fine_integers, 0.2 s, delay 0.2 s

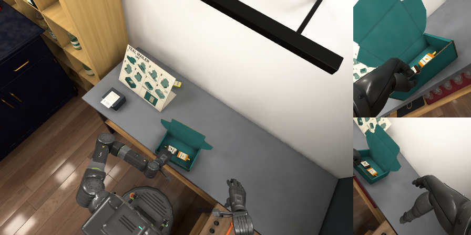R 397 -274 334, 9 4 -99, 90 42 10, 96, tips 15 -12 123, 21 104 125, 4 106 125, -13 107 122, -28 104 103. L 404 87 62, 19 0 -98, -98 0 -19, 0, tips 15 -40 124, 21 -54 125, 4 -53 125, -13 -51 122, -27 -52 110. Base. Camera 147 -43 1374, 36 18 -91, 61 -79 8
39708,-27356,33391,16632,25960,1355,9600,1505,-1225,12295,2131,10417,12477,387,10582,12549,-1303,10702,12198,-2771,10366,10261,40389,8691,6214,-21165,21256,-1967,0,1542,-3978,12402,2077,-5449,12511,384,-5284,12472,-1300,-5053,12224,-2725,-5208,10964,0,0,0

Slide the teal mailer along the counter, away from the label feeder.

39708,-27367,33392,16626,25952,1346,9600,1503,-1237,12328,2129,10569,12500,392,10602,12546,-1297,10705,12199,-2790,10478,10231,40484,8193,6227,-21106,21377,-2072,27,1993,-7421,10663,1977,-3649,11611,484,-4484,11972,-1200,-4553,12024,-2720,-5133,10957,18,-5,-1
